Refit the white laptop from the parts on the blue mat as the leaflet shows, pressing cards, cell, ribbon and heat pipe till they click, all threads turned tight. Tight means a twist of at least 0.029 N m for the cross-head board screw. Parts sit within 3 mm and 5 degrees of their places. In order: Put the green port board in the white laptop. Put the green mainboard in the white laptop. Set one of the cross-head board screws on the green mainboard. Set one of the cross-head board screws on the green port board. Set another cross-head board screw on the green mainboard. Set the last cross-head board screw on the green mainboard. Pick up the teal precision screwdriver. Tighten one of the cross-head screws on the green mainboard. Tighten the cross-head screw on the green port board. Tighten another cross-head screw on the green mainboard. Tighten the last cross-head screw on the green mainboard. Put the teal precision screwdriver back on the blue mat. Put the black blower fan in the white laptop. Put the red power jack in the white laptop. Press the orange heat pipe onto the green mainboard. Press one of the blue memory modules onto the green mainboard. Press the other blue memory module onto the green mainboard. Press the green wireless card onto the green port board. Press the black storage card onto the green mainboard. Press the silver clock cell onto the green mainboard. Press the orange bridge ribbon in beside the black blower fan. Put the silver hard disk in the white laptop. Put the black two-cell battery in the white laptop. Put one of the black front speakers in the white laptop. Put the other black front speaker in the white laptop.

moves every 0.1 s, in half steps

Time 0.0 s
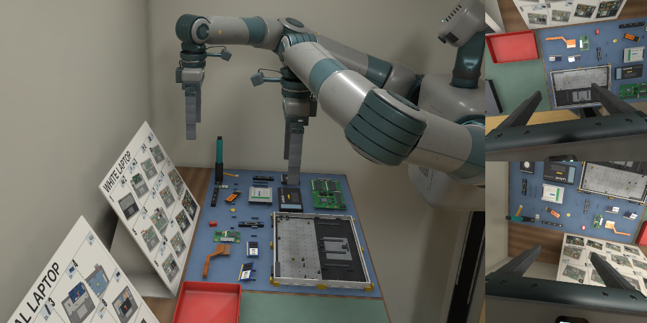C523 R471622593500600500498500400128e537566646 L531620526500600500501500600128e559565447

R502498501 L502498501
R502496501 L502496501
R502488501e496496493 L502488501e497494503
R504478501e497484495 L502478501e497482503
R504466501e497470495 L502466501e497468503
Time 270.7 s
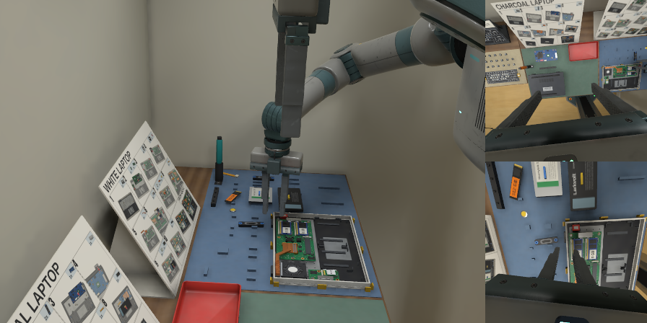C523 R525670569500600500597500474034e582579628 L518558429500600500500500600128e547503350

R415506650500516503500
R417510651500516503500
R421510647502514501500
R422510638502514501500
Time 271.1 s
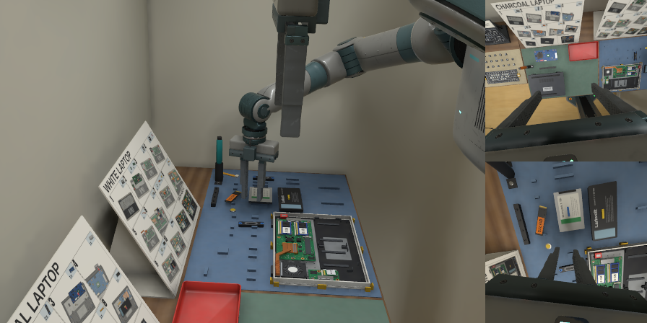C523 R512671591500600500594500467034e583576630 L517558429500600500500500600128e547503350

R432510620502512501500
R444510599502510501500
R463514568502508501500
R479516539
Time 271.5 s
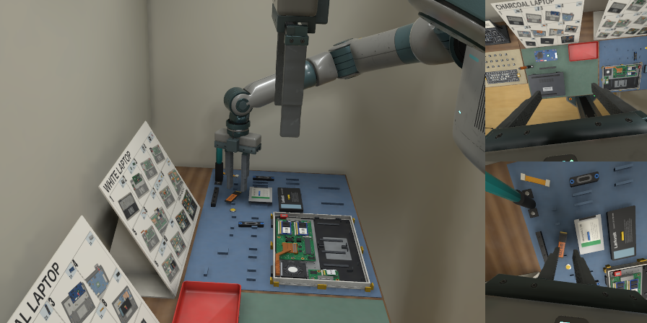C523 R501674611501600499592499460034e579577628 L517558429500600500500500600128e547503350

R492512517
R498506506
hold
R501498498502500501500
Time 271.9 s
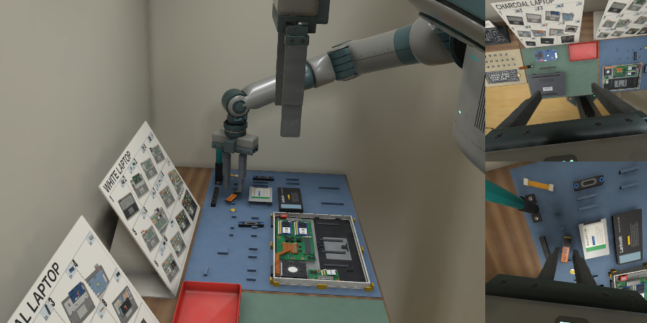C523 R499675614500600500591500459034e578578627 L517558429500600500500500600128e547503350

hold
hold
R501508496500500500495
R499518494
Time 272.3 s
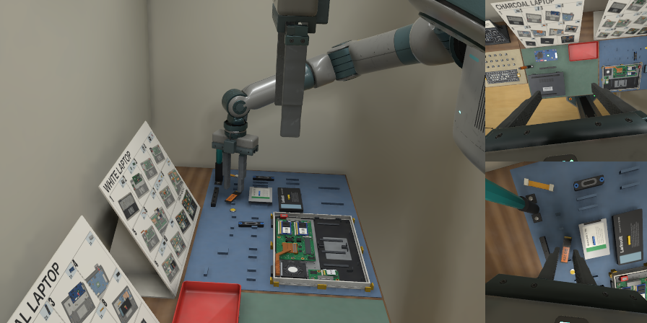C523 R499676614500600500591500459032e578578627 L517558429500600500500500600128e547503350

R499526494
R500526497
R500522497
R501516498
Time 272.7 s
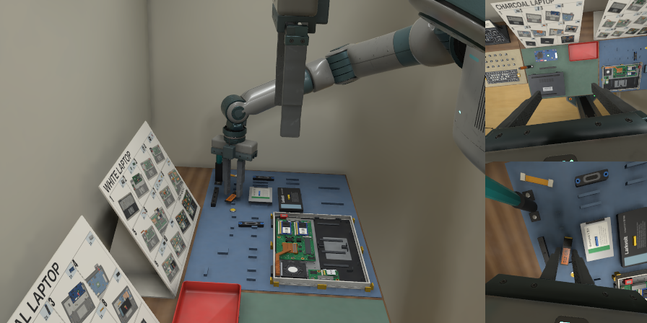C523 R499680613500600500591500459029e577580626 L517558429500600500500500600128e547503350

R501508498502500501500
hold
hold
hold
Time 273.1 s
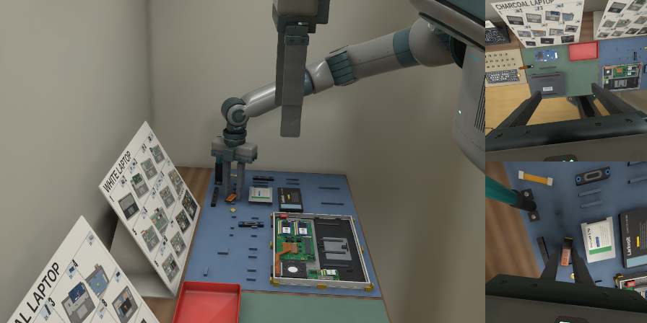C523 R499682613500600500591500459029e577581625 L517558429500600500500500600128e547503350

hold
R503496500500500500488
hold
hold
hold
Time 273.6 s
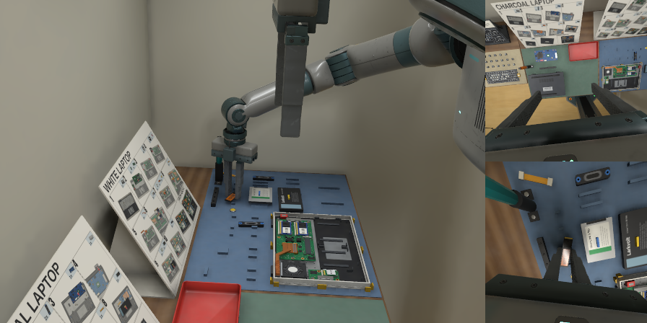C523 R499681613500600500591500459021e577581625 L517558429500600500500500600128e547503350

R501498498500500500495
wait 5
R503496497
hold
R503496497
R503496497
hold
hold
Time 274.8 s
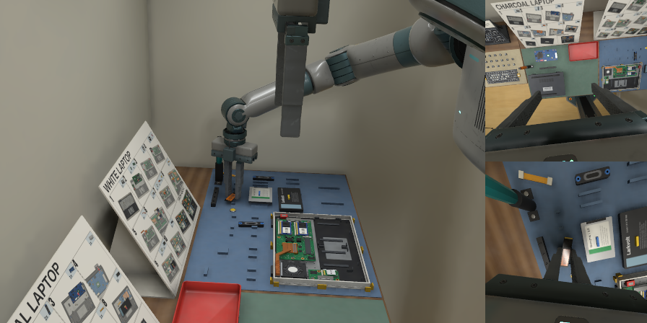C523 R499681613500600500591500459021e577581625 L517558429500600500500500600128e547503350

hold
R501478498e497486503
R505460494
R525442466500494500500
R548440431500490500500
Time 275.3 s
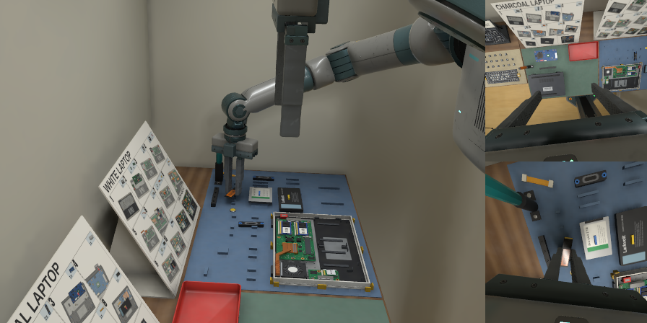C523 R499678613500600500591500459021e578578627 L517558429500600500500500600128e547503350

R571448396500484500500
R587462372500482500500
R597476360498480499500
R599486354498478499500
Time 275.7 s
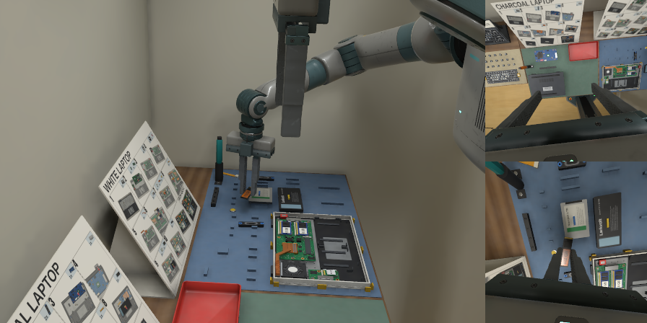C523 R512670594499600501595502468021e584575631 L518558429500600500500500600128e547503350

R599494354498478499500
R601500353500478497500
R601506353500480497500e481536479
R599510354498480499500
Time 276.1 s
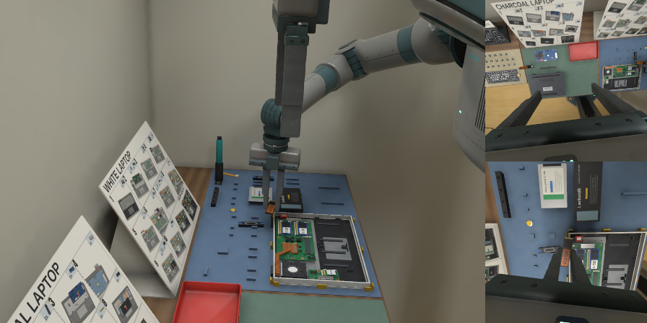C523 R525670574499600501598501479021e584579630 L517558429500600500500500600128e547503350

R597514360498480499500
R592516366498480499500
R580518385498482499500
R565522406498486499500
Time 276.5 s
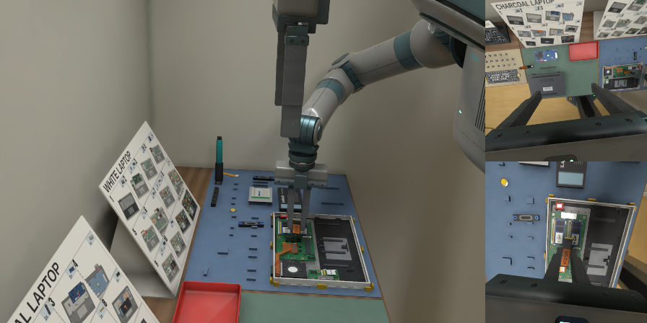C523 R542673550499600501600501491021e580588623 L517558429500600500500500600128e547503350

R543524437
R526526464
R511520486500498500500
hold
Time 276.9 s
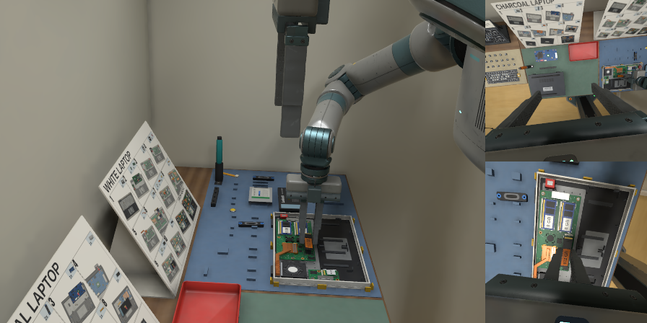C523 R547677542500600500600500494021e578594619 L517558428500600500500500600128e547503350

hold
hold
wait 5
R502502501
R503506503
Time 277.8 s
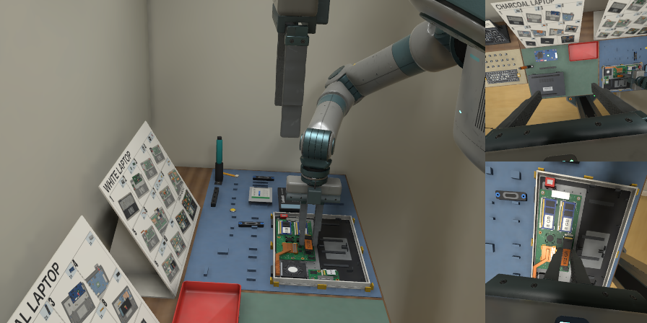C523 R547677542500600500600500495021e578594619 L517558428500600500500500600128e547503350

R503510503
R503508503
R502508501
R503510500
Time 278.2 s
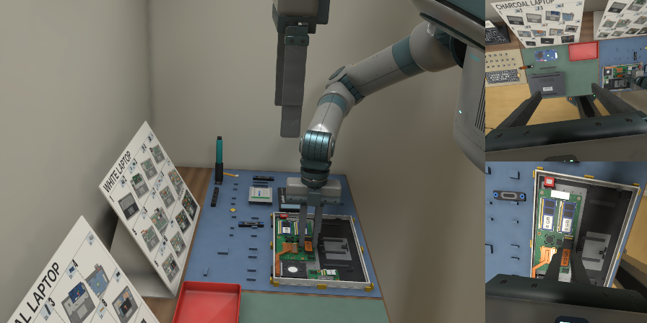C523 R547679542500600500600500495021e579594619 L517558428500600500500500600128e547503350

R503512500
R503512500
hold
R502512501
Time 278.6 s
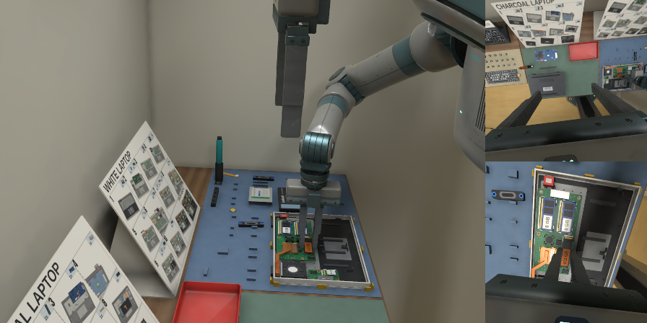C523 R547680542500600501600500495021e579595619 L518558428500600500500500600128e547503350

hold
hold
hold
R502504501
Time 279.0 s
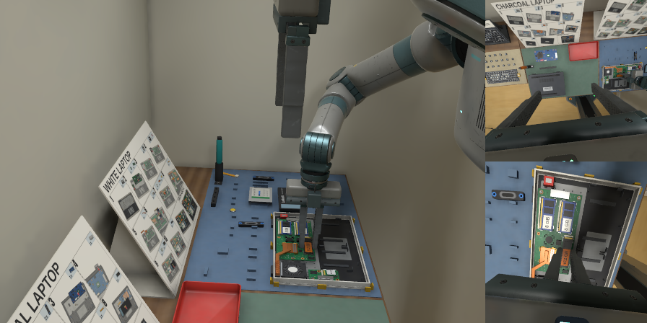C523 R547680542500600501600500495021e579595619 L518558428500600500500500600128e547503350

R502500501500500500510
R502498501500500500505
hold
R500500500
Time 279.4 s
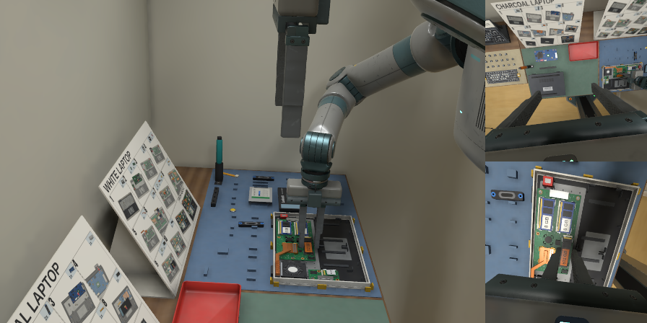C523 R548679542500600501600500495026e579595619 L518558428500600500500500600128e547503350

R501496498
R501482498
R499464502500504500500
R480454522500524500500
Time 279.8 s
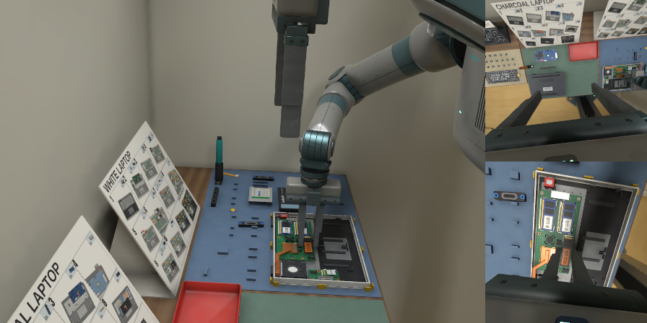C523 R547678542500600501600500495026e579594619 L517558429500600500500500600128e547503350

R457452547500550500500
R430460577500578500500
R414470595500598500508
R405478606500610500500
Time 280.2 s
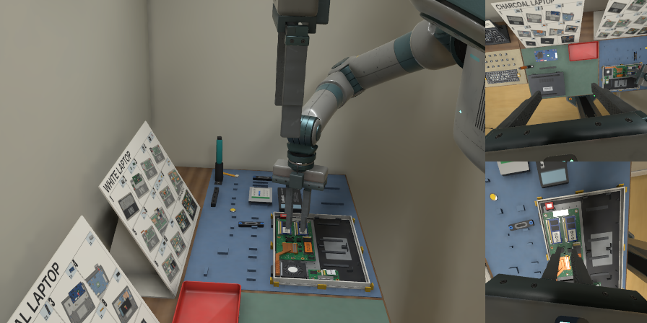C523 R538671552500600501592500460031e581588624 L517558428500600500500500600128e547503350

R401486610499616502500
R401492610500616503500
R400498612500616503500e496486505
R399504609502616501500
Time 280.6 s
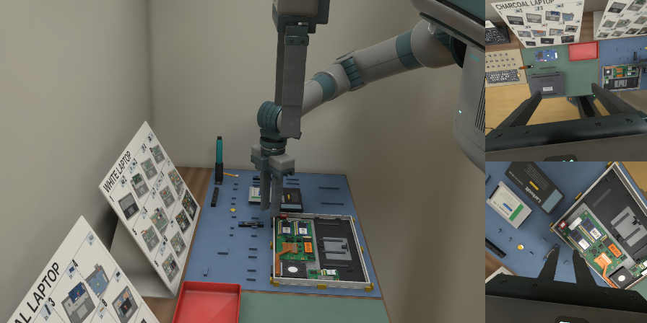C523 R524670567501600500556500417034e583585626 L517558429500600500500500600128e547503350

R402508606502612501500
R411514598502604501500
R421514588502592501500
R435512571500578503500
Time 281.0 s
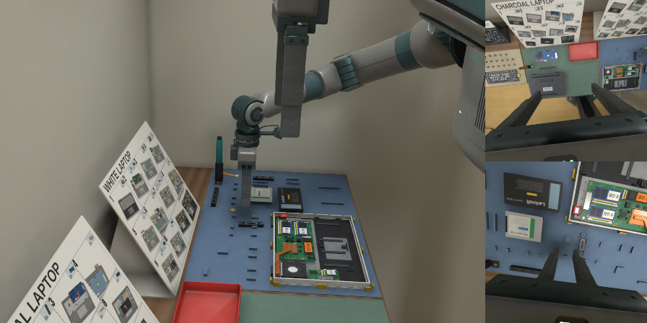C523 R506672586501600500492500400034e580585625 L517558429500600500500500600128e547503350

R449512557500562503500
R467514538503542503500
R480516522502524501500
R491512508502510501500
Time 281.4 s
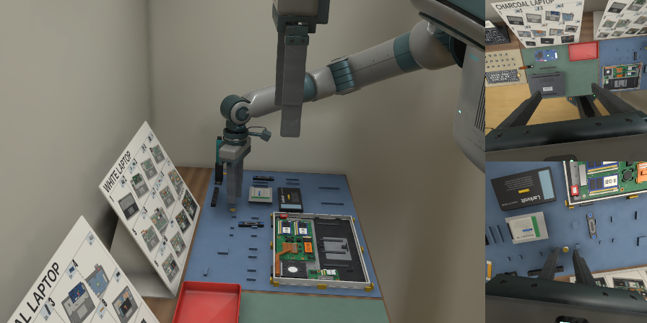C523 R500674593500600500465500406034e577587622 L517558429500600500500500600128e547503350

hold
hold
hold
hold
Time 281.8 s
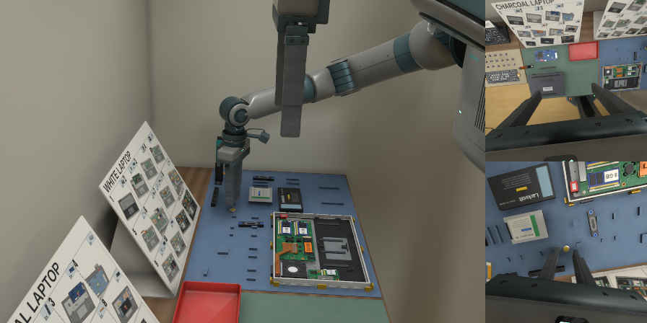C523 R499675594500600500462500407034e577588622 L517558429500600500500500600128e547503350

R503512500500504500492
R504524498500508500500
R504534498500510500500
R503534497
